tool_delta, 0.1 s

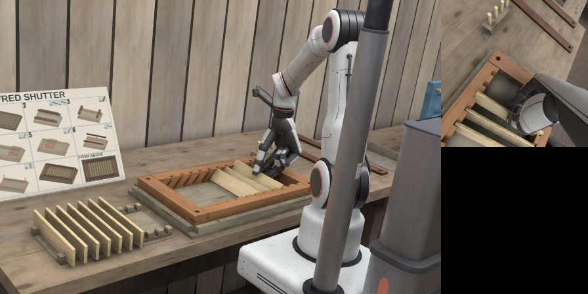R 198 658 1689, -46 81 -36, 65 59 48, 3, tips 21 53 177, 33 77 179, 9 79 178, -14 61 79, -31 60 72. Base. Camera 725, 4 33 94, 99 -11 0

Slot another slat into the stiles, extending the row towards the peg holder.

R500500512500500499497t502511497i499493498m500496498r500500500l501500500 B500500500
